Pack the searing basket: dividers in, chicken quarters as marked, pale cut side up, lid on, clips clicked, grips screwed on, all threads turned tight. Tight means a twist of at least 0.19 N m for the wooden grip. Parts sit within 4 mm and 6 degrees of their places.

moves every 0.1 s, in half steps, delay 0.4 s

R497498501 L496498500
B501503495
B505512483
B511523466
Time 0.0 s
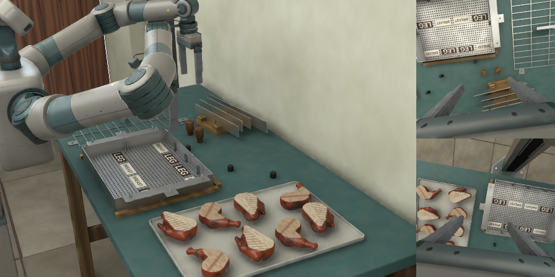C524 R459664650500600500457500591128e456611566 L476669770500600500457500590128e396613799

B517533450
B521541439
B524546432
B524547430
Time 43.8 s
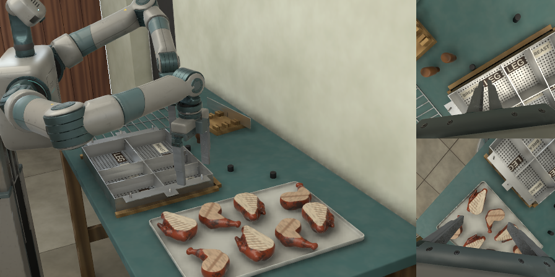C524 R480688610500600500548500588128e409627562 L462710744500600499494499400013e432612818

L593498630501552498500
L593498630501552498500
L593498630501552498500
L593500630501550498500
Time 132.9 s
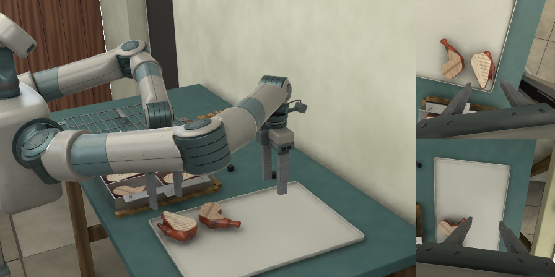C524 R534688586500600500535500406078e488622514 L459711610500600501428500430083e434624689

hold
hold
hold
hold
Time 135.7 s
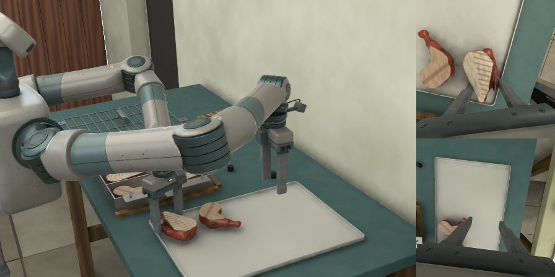C524 R534688587500600500535500406078e489622515 L458731610500600500429500430069e436636688

L497456501
L497418501
L495394507498504499500
L490392543498518499500
R496498500 L486408591500536500500
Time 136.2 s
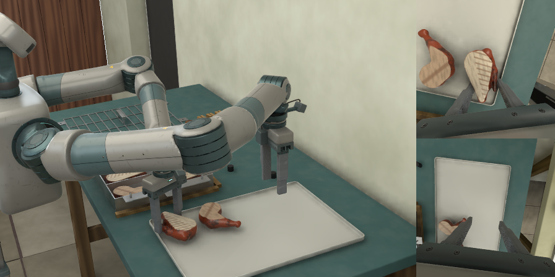C524 R534688587500600500535500406078e489622515 L458730610500600500429500430067e436636688

L481440638500552500500
L476466664500562500500
L474488674500566500500e426504650
L473496671500566500500e418508642
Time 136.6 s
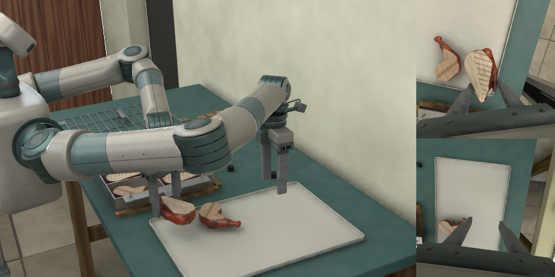C524 R534688587500600500535500406078e489622515 L458715612500600500427500432067e434627691

L474498669502566501500
L474498668502566501500
L474498669502566501500
L474498669500566500500
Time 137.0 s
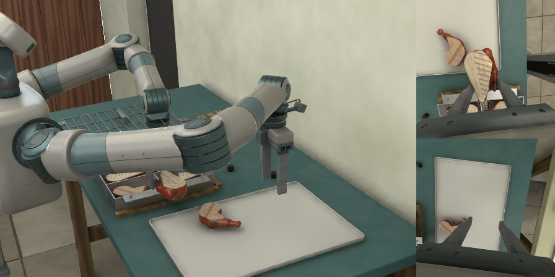C524 R534688587500600500535500406078e489622515 L455708637501600499408500460067e424624715

L473498671500566500500e386518601
L474500669500566500500e386516588
L474498669502566501500
L474498669502566501500
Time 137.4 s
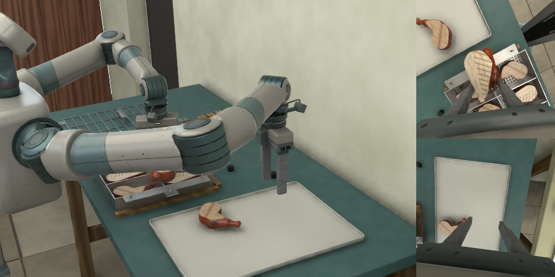C524 R534688587500600500535500406078e488622514 L451707669500600499400500503067e402627743

L476498670500566500500
L476498670501566498500
L476498670501566498500e406516540
L474498668503566499500e416510531
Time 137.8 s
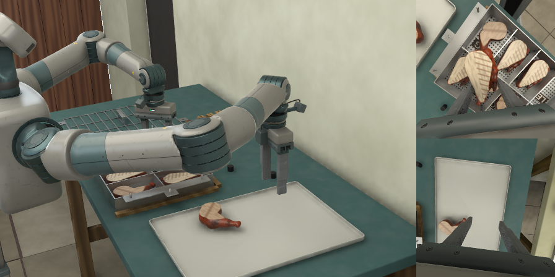C524 R534688587500600500535500406078e488622514 L447708695500600499407500536067e387629754

L475502659502564501500e434512523
L478508647502558501500e444518518
L484522620500548500500e464522512
L486536589501536498500
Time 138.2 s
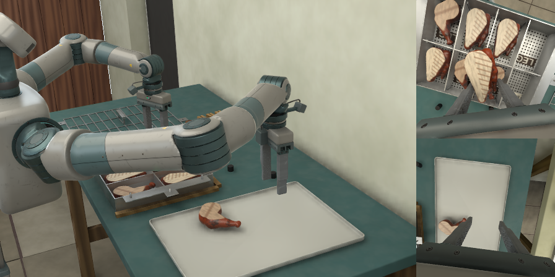C524 R534688587500600500535500406078e488622514 L444708723500600499427501569067e368633764

L491538552503522499500
L495532524
L497518508
hold
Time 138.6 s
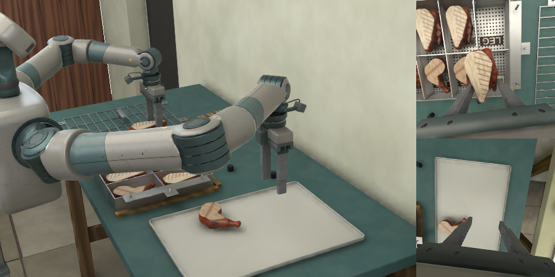C524 R534688587500600500535500406078e488622514 L440709749499600499455501589067e357635768

hold
L499498497
hold
hold
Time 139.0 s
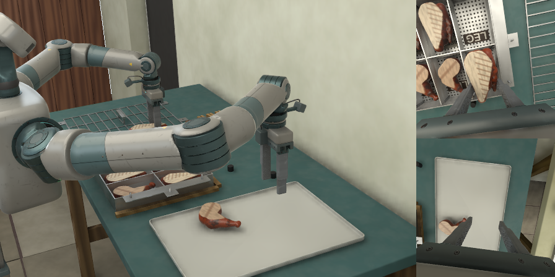C524 R534688587500600500535500406078e488622514 L439715756500600500464500593067e355638768

hold
hold
L499496497
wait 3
L499512497
L499526497497502501500
L498542499
L498548499500502500500
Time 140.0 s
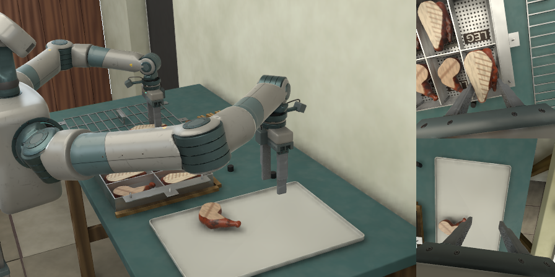C524 R534688587500600500535500406078e488622514 L440716756500600500464500593067e355639768

L498550499
L498548499
L496540499
L496530499
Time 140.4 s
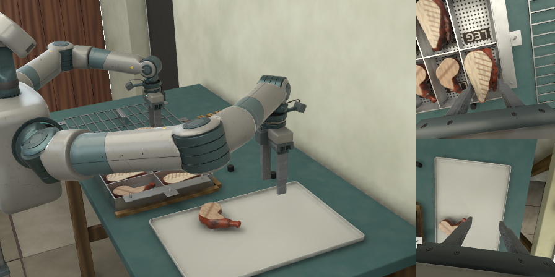C524 R534688587500600500535500406078e488622514 L440719756499600499464501593067e356641768

L496516499
L498506499
hold
L498498499
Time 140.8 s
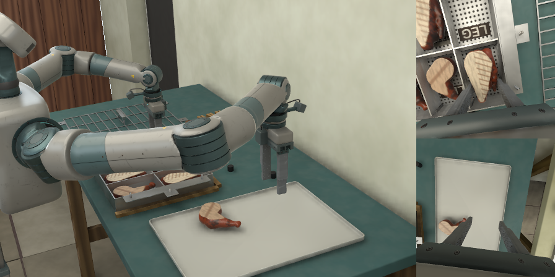C524 R534688587500600500535500406078e488622514 L440728756500600500465500594067e357645768

hold
hold
R505498487 L498498499500500500511
R515498471 L498496499
R534498442 L498480499
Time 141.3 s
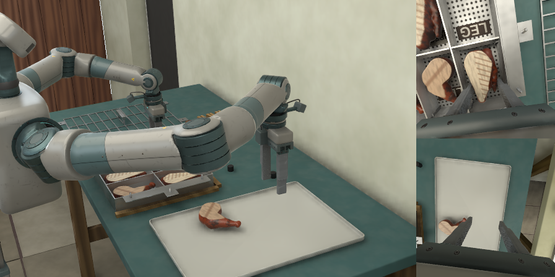C524 R534688587500600500535500406078e488622514 L440730756500600500465500594067e357646768

R547498419 L498456499
R554498405 L498424499e498462499
R554498407 L500402489500498500500e503450497
R546498421e491504484 L515406454500490500500
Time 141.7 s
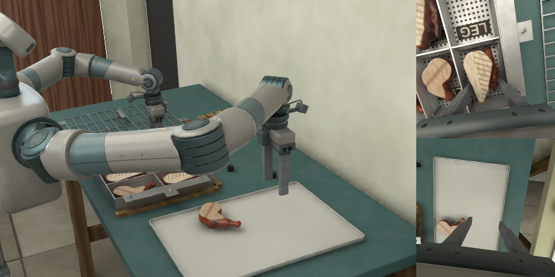C524 R535688584500600500535500406078e488623513 L440730756500600500465500594078e357646768

R536496437 L531426411500480500500
R527496457 L548456371499470502500
R517498470 L554478349499466502500
R508500484 L556490342500464500500
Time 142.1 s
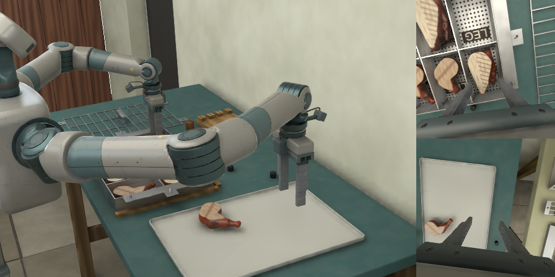C524 R544688569500600500535500406078e486626508 L440718755500600500464500593078e356641768

L556496342498464499500e609492453
L554496343498464499500e615490442
L553498345498464499500e613490437
L553498345498464499500e614494429
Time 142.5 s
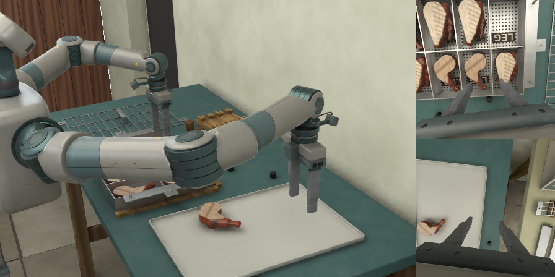C524 R550688562500600500535500406078e485626506 L449710730499600500447499585078e371635763

L555498345498464499500e615496419
L555498345498464499500e614498410
L555498345501464498500e611500402
L555498345501464498500e605498396
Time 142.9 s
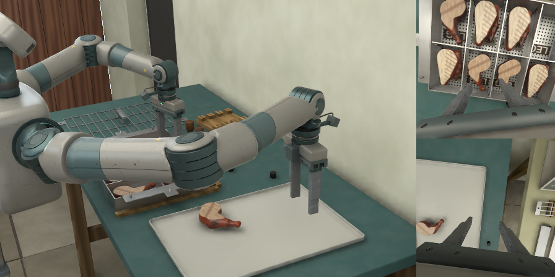C524 R550688561500600500535500406078e484626506 L458710707499600500432499573078e385633756

L553498345499464497500e598498389
L552498347498464499500
L552498347498464499500
L554498347498464499500
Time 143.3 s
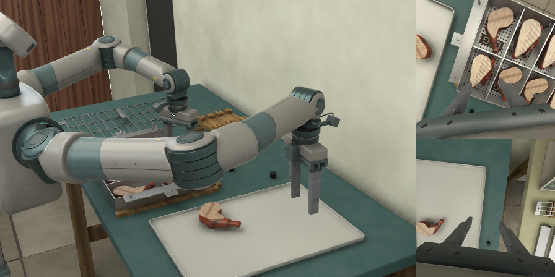C524 R550688561500600500535500406078e484626506 L468710681499600500418499557078e405632741

L554500347499466497500
L551502355499468497500
L545508367501470498500
L536518392501474498500
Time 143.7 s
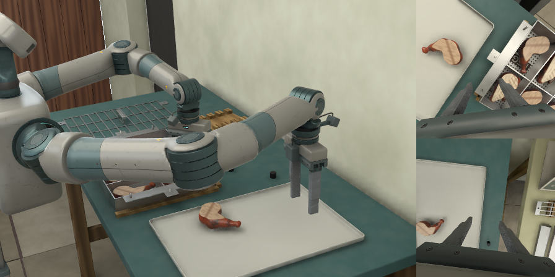C524 R550688561500600500535500406078e484626506 L477710654499600500408499538078e421631721

L528528419499480497500
L515532452
L506528477499494497500
L500516494
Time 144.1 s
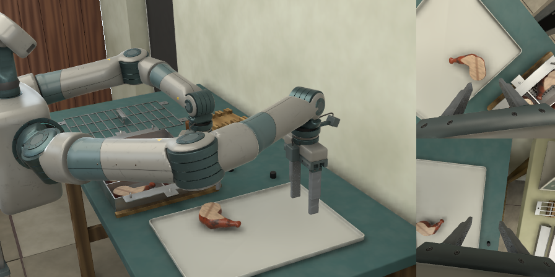C524 R550688561500600500535500406078e484626506 L486711630499600500402499520078e433633698

hold
hold
hold
hold
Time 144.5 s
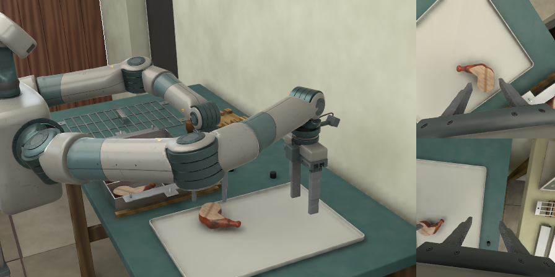C524 R550688561500600500535500406078e485626506 L490717621500600500401500513078e436637687

hold
L497500503
L494498504
hold
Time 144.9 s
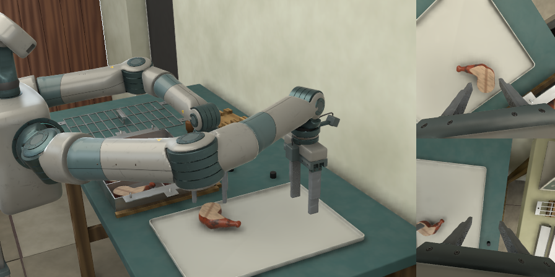C524 R550688561500600500535500406078e485626506 L490717621500600500401500512078e436637687

hold
L497498501
hold
hold
L496518499500502500500
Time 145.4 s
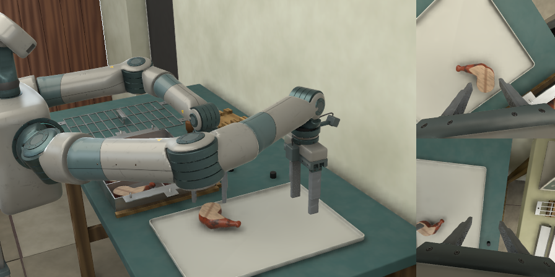C524 R550688561500600500535500406078e485626506 L489717621500600500401500512078e436637687

L497538497
L497558497500504500500
L499562497
L498554499
L497540501
L496520500
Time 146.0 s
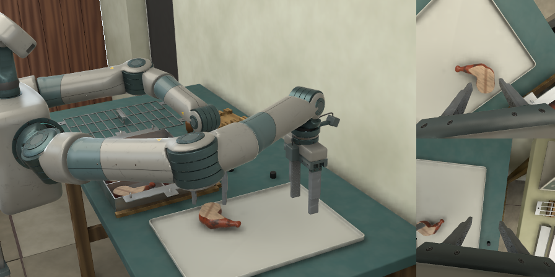C524 R550688561500600500535500406078e485626506 L489720621500600500401500513078e436639687

L496508500
hold
hold
L497498501500500500473
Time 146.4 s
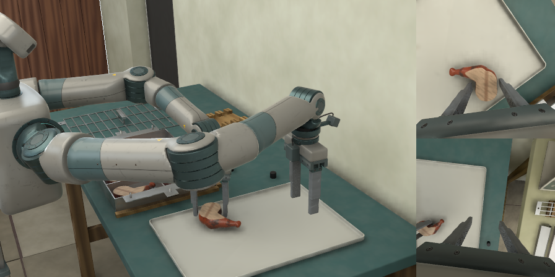C524 R550688561500600500535500406078e485626506 L490730621500600500401500514078e437645686

hold
hold
hold
L496496500
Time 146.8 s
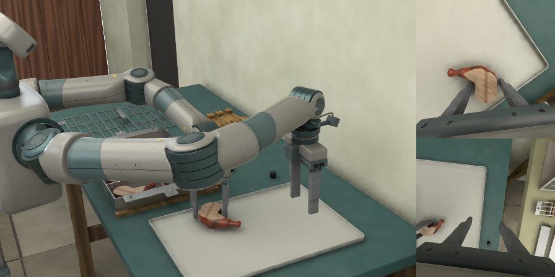C524 R550688561500600500535500406078e485626506 L490731621500600500401500514078e437645686

L496480500
L497458501
L497424501
L492400504500498500500
L470394529500490500500e487432536
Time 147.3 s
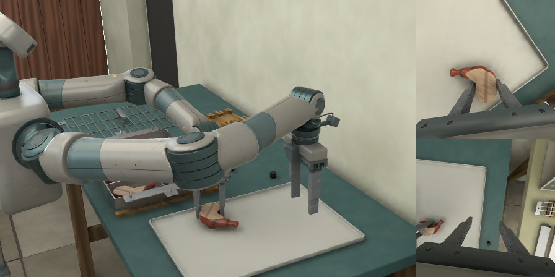C524 R550688561500600500535500406078e485626506 L490731621500600500401500514059e437646686

L444406560500480500500e472430575
L414436594500468500500e456438614
L396462613500462500500
L387482622499458502500
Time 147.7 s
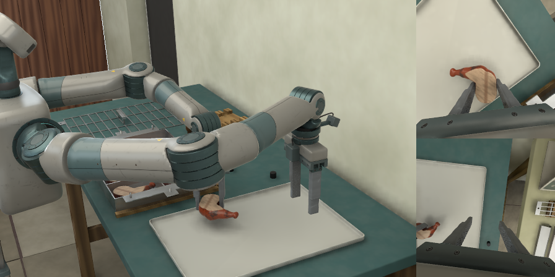C524 R550688561500600500535500406078e485626506 L489721621500600500401500514059e436639687

L385492622499458502500
L385498620499458502500
L385500620499458502500
L387500620499458502500
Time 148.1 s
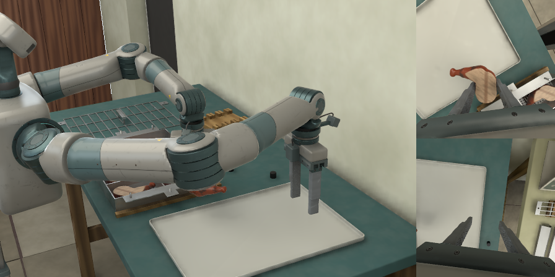C524 R550688561500600500535500406078e485626506 L478709634501600500400501499059e430628704

L387500622501458503500e396490613
L387500622501458503500e388490606
L385500622501460503500e376492604
L385498620499460502500e366496598
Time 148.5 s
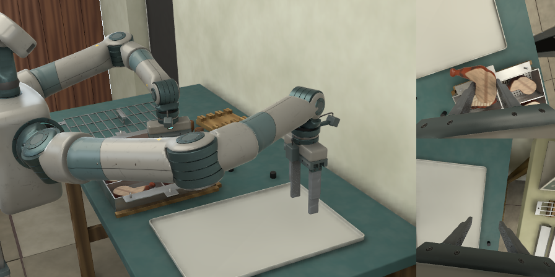C524 R550688561500600500535500406078e484626506 L459708654501600500403501475059e416624727

L385500620499458502500
L387500620499458502500
L387500620501458503500
L387500622501458503500e329516565
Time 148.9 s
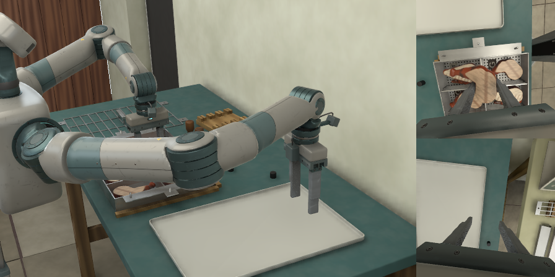C524 R550688561500600500535500406078e484626506 L441708675501600500412501452059e397622746

L385500620502458501500e321518553
L385500620500458500500e310526541
L388500619500460500500e309534527
L395506612501462503500e324538514
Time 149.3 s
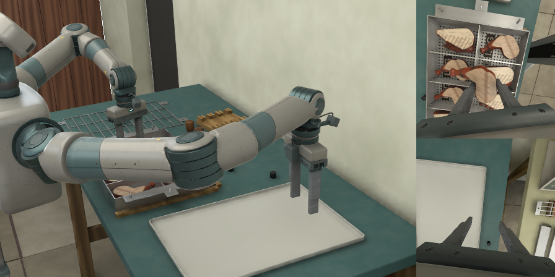C524 R550688561500600500535500406078e484626506 L420708698501600499428500430059e363624764

L405514601501466503500e341542503
L423526580502472501500e383540493
L444538560502480501500
L466538534502488501500
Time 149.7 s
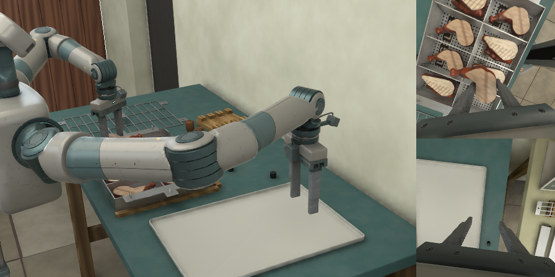C524 R550688561500600500535500406078e485626506 L404708715501600499445500417059e338627769

L481532516
hold
L496506500
L498500499
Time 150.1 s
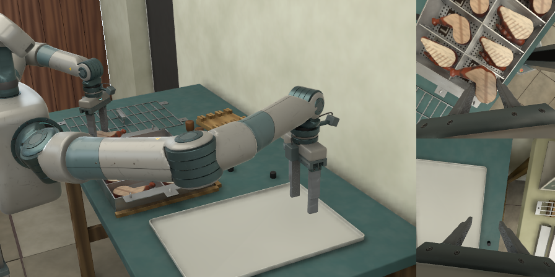C524 R549688561500600500535500406078e485626506 L389713731501600500461500408059e313636769

hold
hold
hold
hold
